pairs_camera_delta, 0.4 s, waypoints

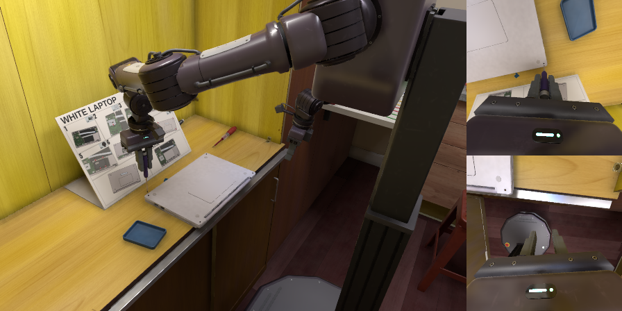R 199 -6 1257, -21 79 58, 38 -48 79, 32. L -261 29 1064, -5 85 53, -77 30 -56, 15. Base. Camera 1501, 5 -84 -54

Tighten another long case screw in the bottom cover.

R: position x=+0 y=+0 z=+0 | L: position x=+2 y=+7 z=+4 grip=-15 | base forward=+0 left=+0 turn_left=+0.0
